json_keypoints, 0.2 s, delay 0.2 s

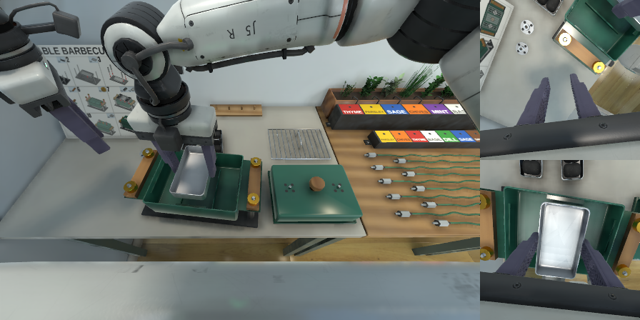R 355 107 954, 0 0 -100, -11 -99 0, 75. L 391 310 1013, 0 0 -100, -77 -64 0, 38. Base. Head 0 55. Camera 142 0 1293, 57 0 -82, 0 -100 0
{"right": {"points": [355.0, 106.5, 1073.7, 359.8, 154.0, 953.8, 349.5, 59.6, 953.6]}, "left": {"points": [390.7, 310.3, 1132.9, 368.6, 291.6, 1013.0, 412.8, 328.5, 1012.9]}, "base": [0.0, 0.0, 0.000], "head": [-0.001, 0.960]}

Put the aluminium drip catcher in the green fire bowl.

{"right": {"points": [354.4, 107.2, 1041.8, 359.5, 152.0, 921.7, 349.6, 61.9, 921.9]}, "left": {"points": [390.6, 310.5, 1133.1, 368.5, 291.7, 1013.2, 412.8, 328.7, 1013.1]}}
